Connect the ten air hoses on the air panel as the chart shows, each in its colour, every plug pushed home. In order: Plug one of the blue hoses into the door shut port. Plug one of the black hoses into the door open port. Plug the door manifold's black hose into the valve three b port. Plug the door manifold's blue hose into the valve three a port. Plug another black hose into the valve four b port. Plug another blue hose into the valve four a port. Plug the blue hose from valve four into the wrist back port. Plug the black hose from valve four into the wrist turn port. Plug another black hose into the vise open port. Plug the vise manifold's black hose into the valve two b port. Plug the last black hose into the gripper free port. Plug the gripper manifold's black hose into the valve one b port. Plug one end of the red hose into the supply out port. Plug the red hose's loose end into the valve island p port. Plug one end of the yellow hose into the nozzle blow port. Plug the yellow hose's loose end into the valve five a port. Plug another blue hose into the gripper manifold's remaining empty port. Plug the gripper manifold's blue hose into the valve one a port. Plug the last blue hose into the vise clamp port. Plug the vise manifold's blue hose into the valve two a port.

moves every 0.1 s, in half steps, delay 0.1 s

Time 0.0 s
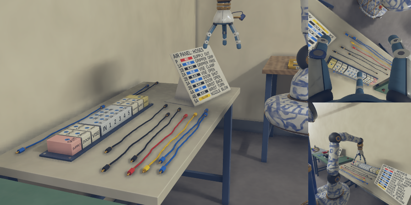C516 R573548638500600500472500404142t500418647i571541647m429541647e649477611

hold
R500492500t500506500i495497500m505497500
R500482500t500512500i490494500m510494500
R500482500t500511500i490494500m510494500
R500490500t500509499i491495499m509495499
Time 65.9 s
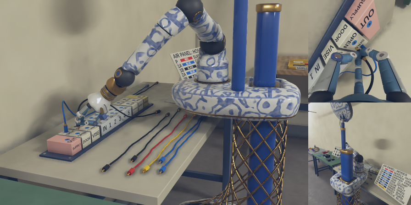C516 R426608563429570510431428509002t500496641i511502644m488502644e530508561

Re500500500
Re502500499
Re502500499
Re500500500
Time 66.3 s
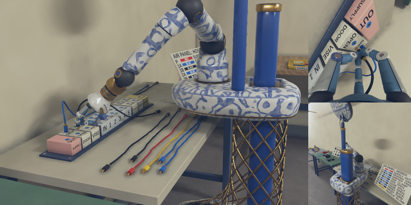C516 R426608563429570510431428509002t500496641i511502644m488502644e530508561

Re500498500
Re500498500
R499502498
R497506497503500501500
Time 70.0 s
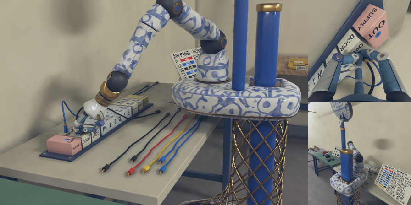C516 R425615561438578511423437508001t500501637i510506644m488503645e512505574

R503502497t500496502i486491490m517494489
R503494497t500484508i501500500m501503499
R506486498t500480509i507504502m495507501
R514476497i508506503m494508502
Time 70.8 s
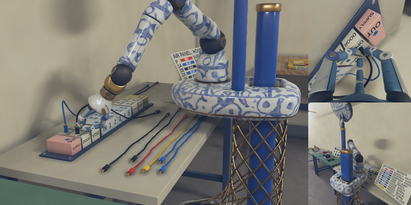C516 R432609560439579510422438508024t500481647i518510647m482511647e515498576

R568476514495498493500e546456508
R563476533489498489500
R556478555485500484500
R548486573479504478500
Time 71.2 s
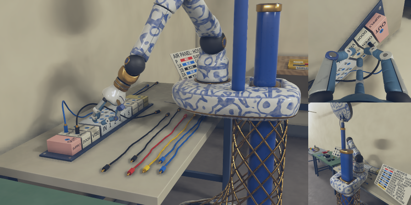C516 R446604564444582505418443510024t500480646i518510647m483510647e525489578

R542494580476508477500
R539498583473514476500
R540500585472516477500
R541502587472516479500
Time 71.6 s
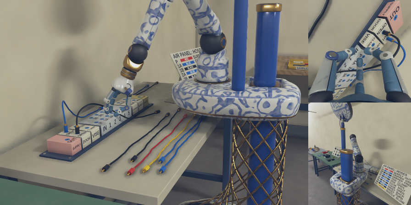C516 R454602578455589494412458523024t500480646i518510647m483510647e525478592

R542504585472516479500e480478581
R541502587474510478500
R538502590479502478500
R537502582482492477500
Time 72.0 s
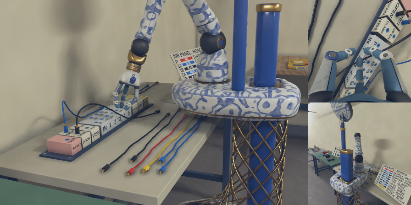C516 R463602596468592479410477538024t500480646i518510647m483510647e521473609

R532502571487484477500
R528502566494478479500
R525500559497474482500
R522500551502474482500
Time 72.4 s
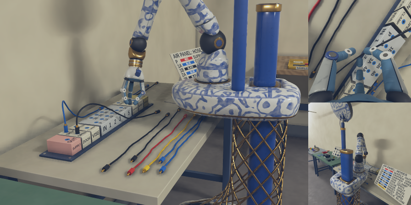C516 R471602613487594468404496527024t500480646i518510647m483510647e517473618

R518500547504472483500
R517502543507472484500
R515500539509472484500
R514500535509472486500e482516481
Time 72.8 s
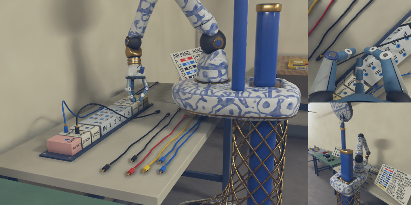C516 R476602623504595470400507507024t500480646i518510647m483510647e514475620

R513500534511472485500e483516479
R512500530514472486500
R511500528514472486500
R512500525514474486500
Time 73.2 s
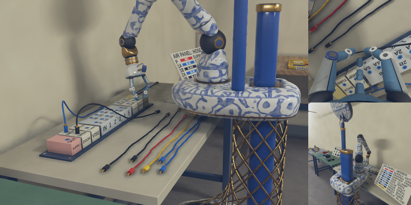C516 R479602631519596481402517487024t500480646i518510647m483510647e510478616

R510500526515474488500
R511500523515474488500
R511500522515474488500
R510500520516474487500
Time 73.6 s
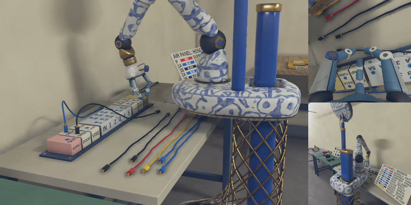C516 R482602636531595495409528471024t500480646i518510647m483510647e508481612

R510502520516474487500
R509504518516474487500
R509506518516476487500
R508508514517476489500
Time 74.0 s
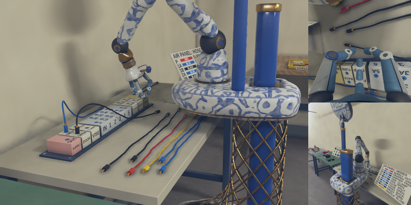C516 R485603641539591513419541458024t500480646i518510647m483510647e507484606

R507510512517474489500
R507512512516474487500e493530455
R507514512516476487500
R507514512516476487500
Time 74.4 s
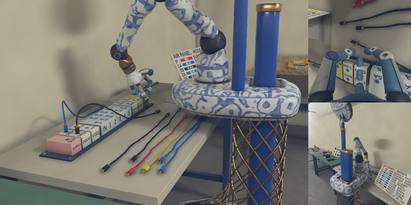C516 R486605645543585532432553449024t500480646i518510647m483510647e505489599

R507514512516476487500
R507516512516478485500
R506518510514480486500
R505512507508488493500
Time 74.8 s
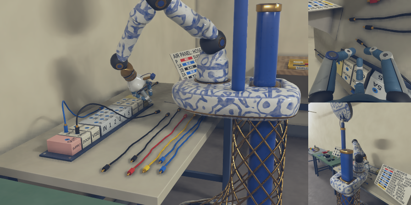C516 R488608648545575549448566446024t500480646i518510647m483510647e503497591

hold
hold
hold
R502516506503496497500
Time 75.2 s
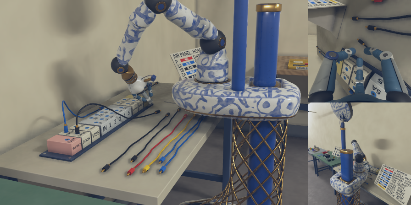C516 R488609648544573552451568446024t500480646i518510647m483510647e503500588

R506534509504494494500
R506538509502496495500
R506532509501498497500
R504520505
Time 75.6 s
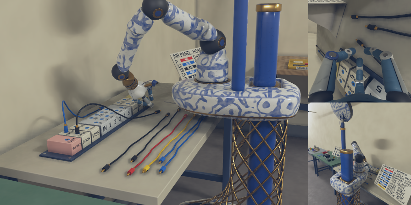C516 R489615650545571555454571446024t500480646i518510647m483510647e500505587

R503508501
hold
hold
hold
R510508515500498500500
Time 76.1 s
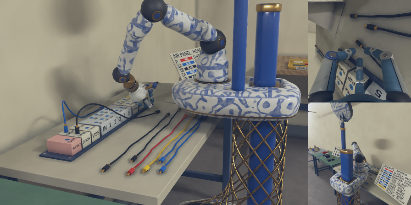C516 R490618651545570555455571446024t500480646i518510647m483510647e499508587

R523516532500496500500
R529518536500496500500
R527520535e490514502
R522522530501496502500
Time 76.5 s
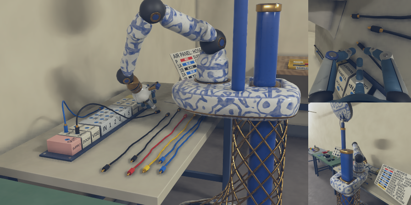C516 R494621656544570556456571445024t500480646i518510647m483510647e497509588

R517522521
R511524513
R505524507498500501500
R501522502
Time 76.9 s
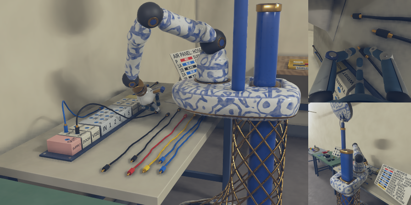C516 R498626661543570557457571445024t500480646i518510647m483510647e495513588

R500518500
R500512500500500500500i500501500
hold
Ri500505501m499505501
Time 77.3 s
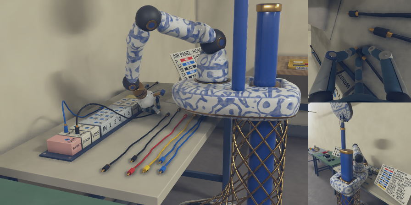C516 R497629661543571556457571444021t500480646i517506645m483506646e493516589

Ri501506502m499506502
Rt500503500i499505502m502504502
Rt500505500i497503501m504502501
Ri496502501m504502501
Rt500505500i496502501m505501501
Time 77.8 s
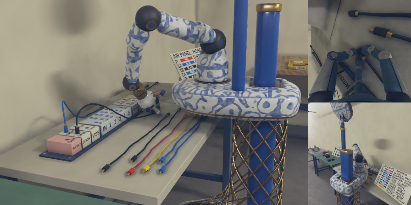C516 R498629661543571556457571444015t500484647i515504645m485504646e493516589

Rt500502499i498503500m503502499
Rt500509495i488497494m513497493
Rt500517490i478492486m523491485
Rt500520488i473489482m527488481
Rt500517489i475490483m525490482
